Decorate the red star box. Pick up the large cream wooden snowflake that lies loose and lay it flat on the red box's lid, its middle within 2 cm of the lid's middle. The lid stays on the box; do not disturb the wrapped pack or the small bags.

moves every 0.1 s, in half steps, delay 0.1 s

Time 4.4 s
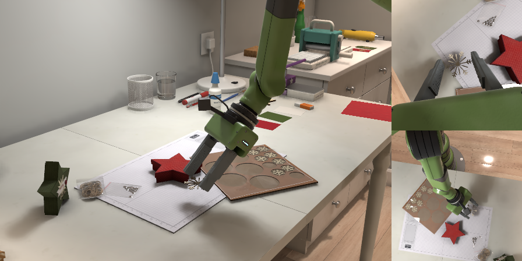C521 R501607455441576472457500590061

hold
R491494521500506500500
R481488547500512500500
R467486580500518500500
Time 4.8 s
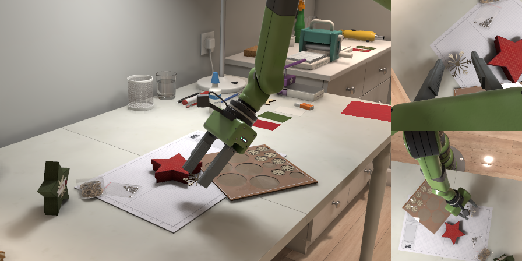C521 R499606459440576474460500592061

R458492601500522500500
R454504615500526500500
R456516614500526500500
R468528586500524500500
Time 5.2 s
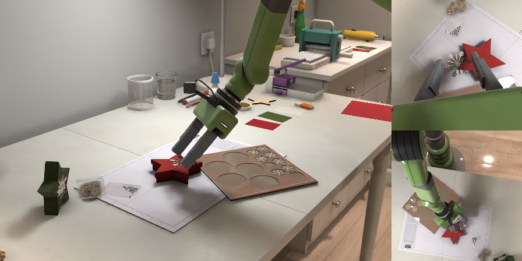C521 R491607479437576483475500597061

R480532555500518500500
R490528524500512500500
R496518509
hold
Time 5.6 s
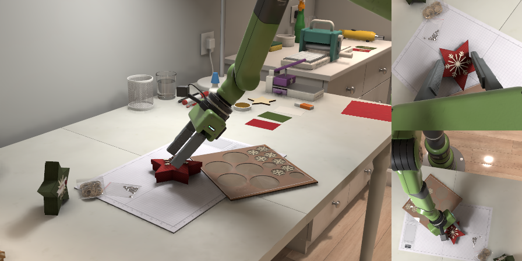C521 R488612487435576489484501599061

R499502498
hold
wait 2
R500500500500500500504
hold
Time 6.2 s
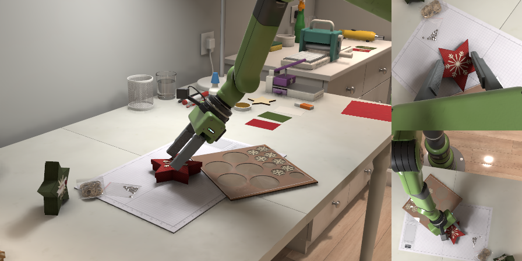C521 R488612487435576489484500599061

hold
hold
hold
hold
R504488500500500500540
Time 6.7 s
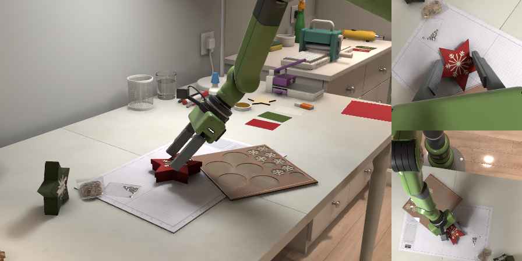C521 R488612487435575489484500599065

R510472501
R521446504
R533428507
R548420508
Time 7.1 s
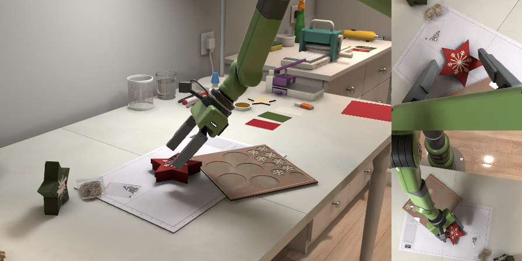C521 R491605487435575489484500599104

R555424508
R552442508
R543458508
R525478504
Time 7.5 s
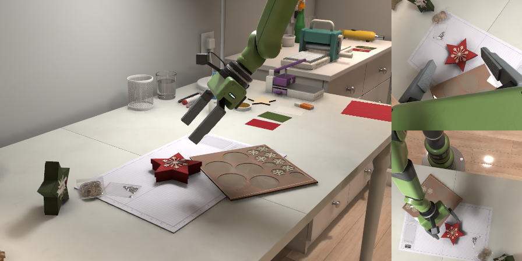C521 R501591489435575489484500599104

hold
hold
hold
hold
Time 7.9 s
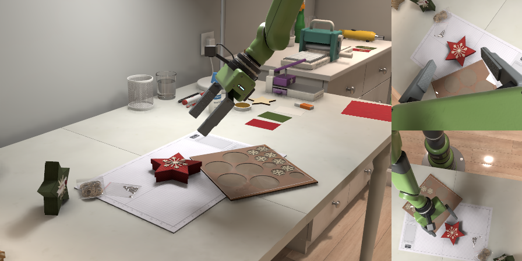C521 R503590489435575489484500599104

hold
hold
hold
hold
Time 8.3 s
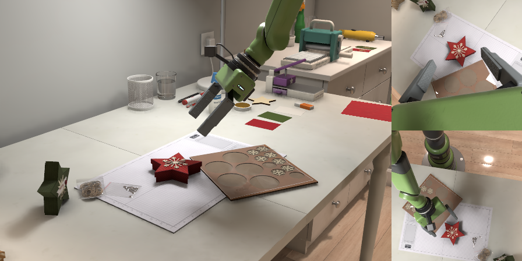C521 R503590489435575489484500599104

hold
hold
hold
hold
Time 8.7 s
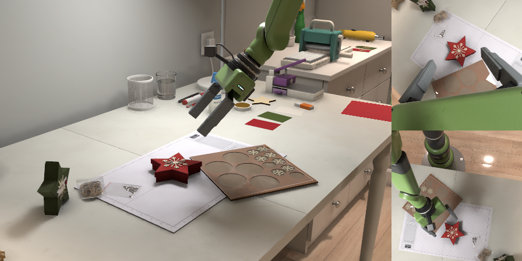C521 R503590489435575489484500599104

done
